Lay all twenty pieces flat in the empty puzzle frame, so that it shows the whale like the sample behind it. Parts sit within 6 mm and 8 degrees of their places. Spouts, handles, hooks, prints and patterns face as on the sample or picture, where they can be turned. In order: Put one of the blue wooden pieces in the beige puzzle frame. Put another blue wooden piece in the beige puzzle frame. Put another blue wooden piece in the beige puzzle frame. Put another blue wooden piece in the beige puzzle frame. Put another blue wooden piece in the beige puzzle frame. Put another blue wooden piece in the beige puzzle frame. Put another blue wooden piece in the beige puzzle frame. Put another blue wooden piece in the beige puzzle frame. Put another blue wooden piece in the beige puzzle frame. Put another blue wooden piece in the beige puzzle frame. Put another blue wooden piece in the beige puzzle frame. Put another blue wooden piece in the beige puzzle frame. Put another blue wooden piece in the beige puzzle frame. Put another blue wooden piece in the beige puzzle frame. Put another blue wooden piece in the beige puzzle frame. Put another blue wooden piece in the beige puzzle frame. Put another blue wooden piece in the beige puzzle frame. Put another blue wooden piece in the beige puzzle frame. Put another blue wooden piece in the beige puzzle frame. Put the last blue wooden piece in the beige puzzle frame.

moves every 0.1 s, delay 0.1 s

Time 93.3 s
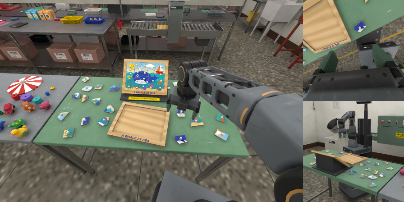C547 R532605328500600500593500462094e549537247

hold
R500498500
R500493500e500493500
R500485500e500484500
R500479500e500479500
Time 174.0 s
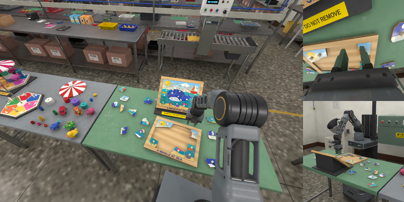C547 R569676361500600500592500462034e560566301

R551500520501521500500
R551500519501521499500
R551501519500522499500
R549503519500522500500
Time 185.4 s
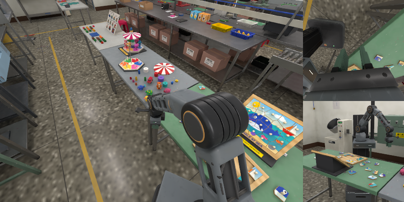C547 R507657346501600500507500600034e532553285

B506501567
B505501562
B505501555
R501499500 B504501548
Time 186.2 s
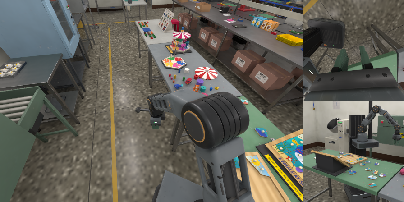C547 R507657346501600500507500600034e532553285

R501500500 B501500507
B505500499
B515500492
B528500485
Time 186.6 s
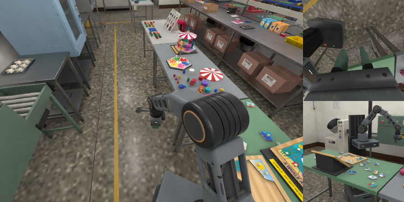C547 R507657346501600500507500600034e532553285

B540499478
B549499473
B557499471
R501500501 B561498470
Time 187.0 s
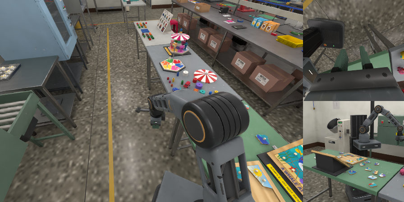C547 R507657346501600500507500600034e532553285

B563498468
B563498470
B559498473
B553498475
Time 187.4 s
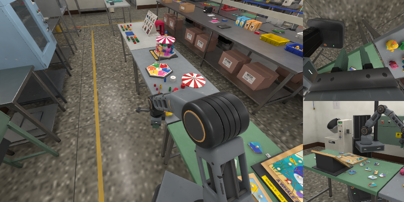C547 R507657346501600500507500600034e534553287

B545499480
B534499486
R499499498 B522499490
B510500495
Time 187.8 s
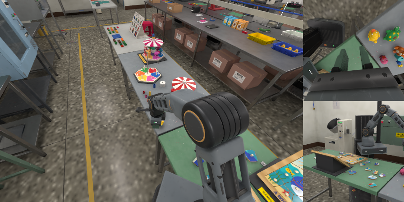C547 R507657345500600500507500600034e532553284

B504500493
B505500480
R501501501 B511499462
B516499447
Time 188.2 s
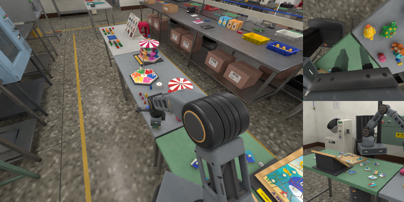C547 R507657346501600500507500600034e532553285

R502500502 B518499438
R501499500 B520498433
B520498430
B520498434
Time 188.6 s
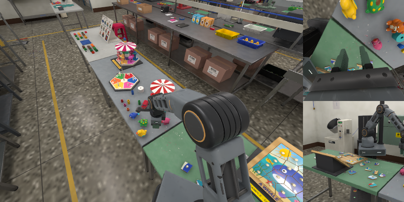C547 R508657346501600500507500600034e532553285

B518499442
B515499454
B510499466
R499500499 B505499481
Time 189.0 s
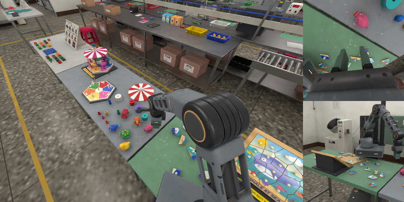C547 R508657346500600500507500600034e532553284

hold
R498500499
hold
hold
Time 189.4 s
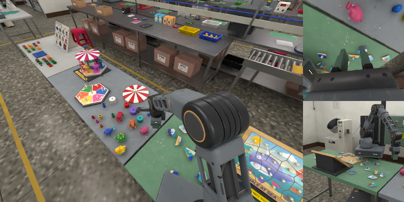C547 R507657346501600500507500600034e532553285

hold
R506502504500508500500 B500500500
R512504509500518500500
R519506515500527500500
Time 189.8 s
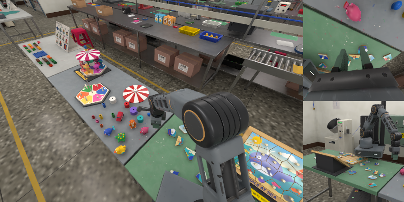C547 R510658347501600500520500598034e533554286

R525508519500533500500
R531512523500536500500
R535514526500537500500
R536514527500536500500
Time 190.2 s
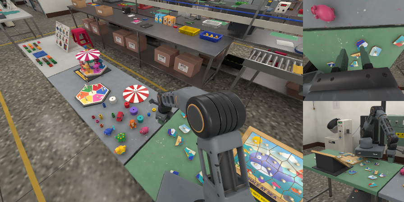C547 R520662356500600500561500579034e536557291

R535514527500536500500
R535514527501536500500
R536513527501536500500
R536513527500536500500
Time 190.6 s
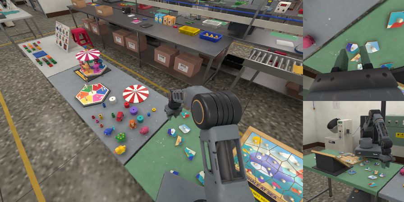C547 R536668368500600500593500536034e543565300

R536512527500536500500
R536511528500536499500
R536510528501536499500
R536510528501536500500
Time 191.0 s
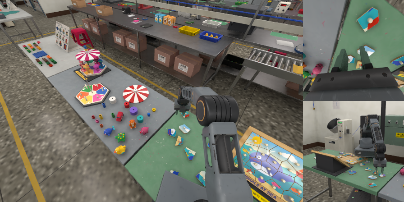C547 R552673380500600499598500482034e550576308

R535510526500536500500
R529511522500536500500
R522511517501534499500
R512509510501527499500
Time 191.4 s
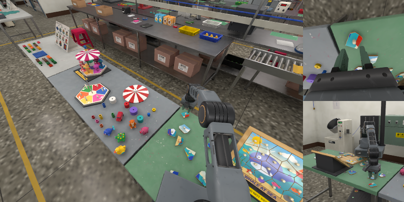C547 R565678390500600499574500433034e557590314

R505507504500519500500
R501504501500510500500
hold
hold
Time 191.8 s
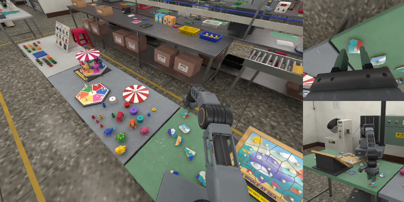C547 R568681392500600500556500417034e559595315

R499506499
R499512498
R499516497
R499516497
